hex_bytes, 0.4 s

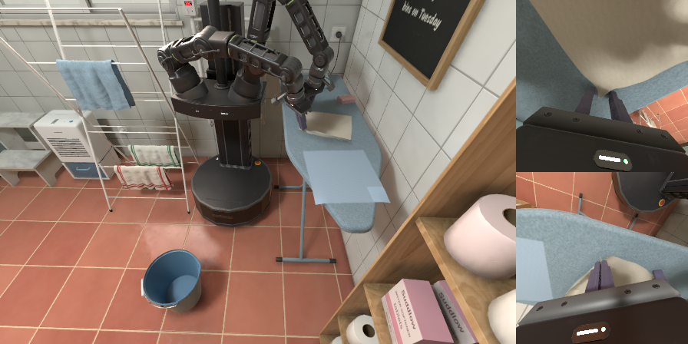R 186 550 838, 31 94 16, -46 0 89, 2. L 218 573 1016, -14 97 20, -83 0 -56, 34. Camera 1467, 0 70 71, 100 1 0

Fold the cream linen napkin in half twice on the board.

7ED813806800800800F958038017FF7F48037FFC6C
